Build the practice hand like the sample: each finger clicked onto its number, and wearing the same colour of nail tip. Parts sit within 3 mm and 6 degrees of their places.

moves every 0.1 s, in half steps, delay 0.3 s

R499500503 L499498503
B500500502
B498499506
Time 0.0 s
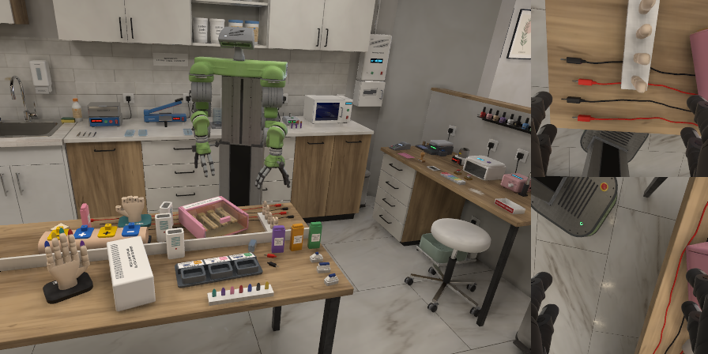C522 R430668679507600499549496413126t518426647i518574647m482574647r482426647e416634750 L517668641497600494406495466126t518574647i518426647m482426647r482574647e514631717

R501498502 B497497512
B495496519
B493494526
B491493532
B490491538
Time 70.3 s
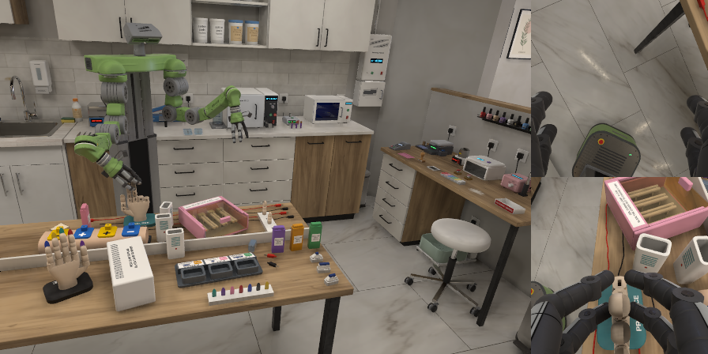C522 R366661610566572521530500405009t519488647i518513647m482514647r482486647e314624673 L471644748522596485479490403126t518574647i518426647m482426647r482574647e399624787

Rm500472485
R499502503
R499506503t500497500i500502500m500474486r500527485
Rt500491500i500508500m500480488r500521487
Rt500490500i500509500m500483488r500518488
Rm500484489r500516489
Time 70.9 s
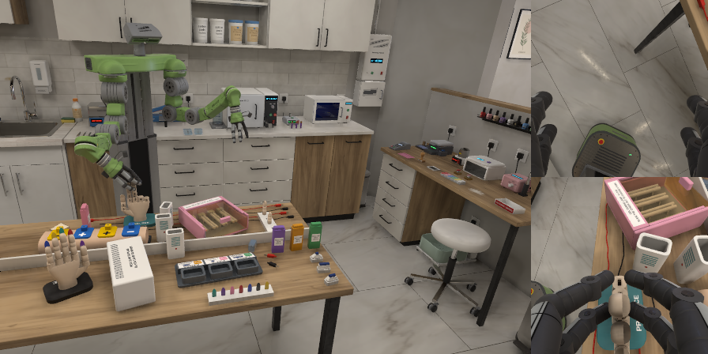C522 R366662610566572521530500405009t519488647i518513647m482514647r482486647e314625673 L471644748522596485479490403126t518574647i518426647m482426647r482574647e399624787

Rm500485491r500515491
Rm500487493r500513493
Rm500488494r500512494
Rm500489495r500510495
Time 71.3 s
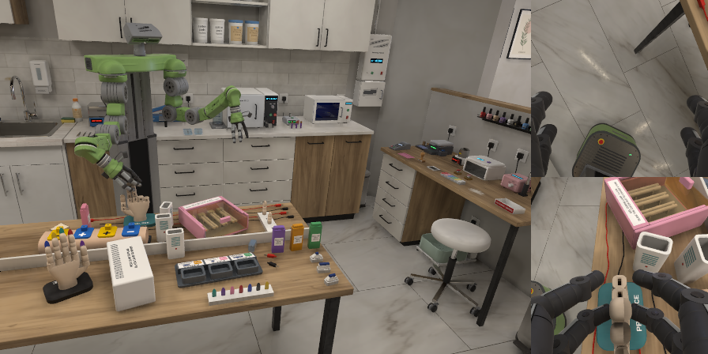C522 R366662610566572521530500405028t519478647i518521647m482515644r482486644e314625673 L471644748522596485479490403126t518574647i518426647m482426647r482574647e399624787

Rm500490496r500509496
Rm500491497r500508497
Rm500493498r500506498
Rm500494498r500505499
Rm500495499r500503500
Rm500496499r500502500
Rm500498500r500501500
Rm500499500r500500501
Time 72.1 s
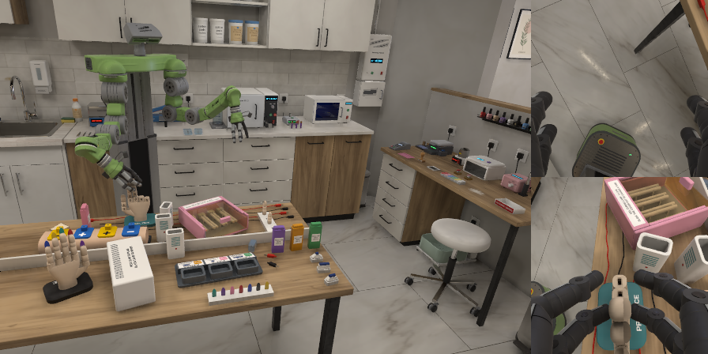C522 R367662610566572521530500405029t519477647i518522647m482516644r482485644e314625673 L471644748522596485479490403126t518574647i518426647m482426647r482574647e399624787

Rm500500501r500499501
Rm500501501r500498501
Rm500502501r500497501
Rm500505501r500495501
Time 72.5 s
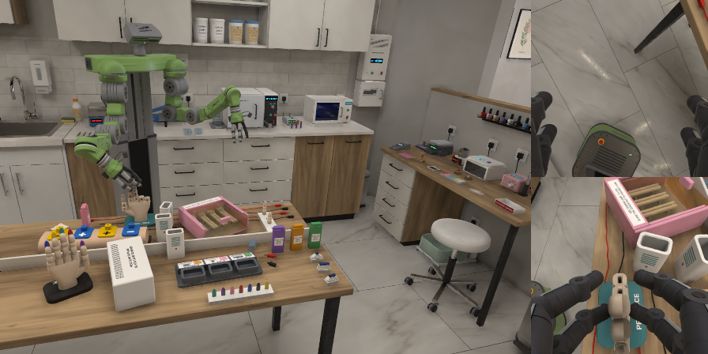C522 R366662610566572521530500405029t519477647i518522647m482516645r482484645e314625673 L471644748522596485479490403126t518574647i518426647m482426647r482574647e399624787

Rm500505501
Rm500504501
hold
Rr500499500
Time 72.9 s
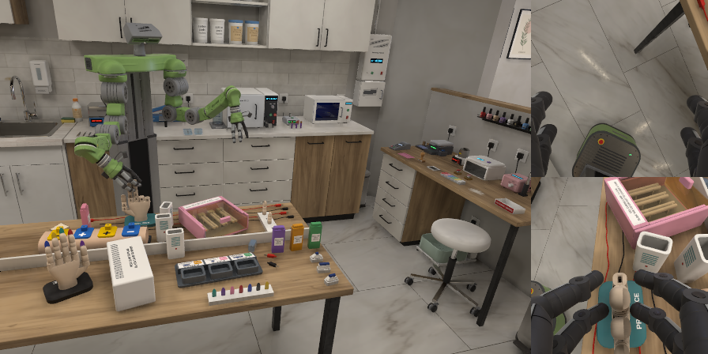C522 R366662610566572521530500405029t519477647i518522647m482519646r482480646e313625673 L471644748522596485479490403126t518574647i518426647m482426647r482574647e399624787

hold
hold
hold
hold
